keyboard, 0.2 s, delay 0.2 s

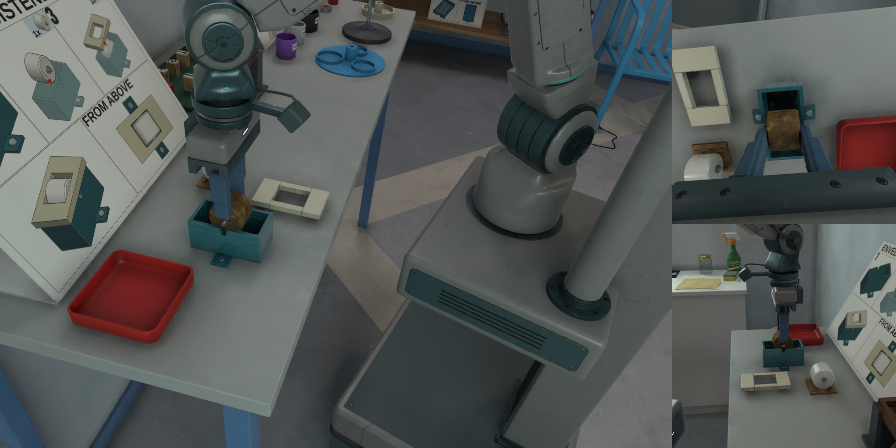R -99 436 543, 1 100 0, -23 1 -97, 35. Camera 515, 6 65 76, 100 -9 0

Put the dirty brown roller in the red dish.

> a17 r9 s19 x11
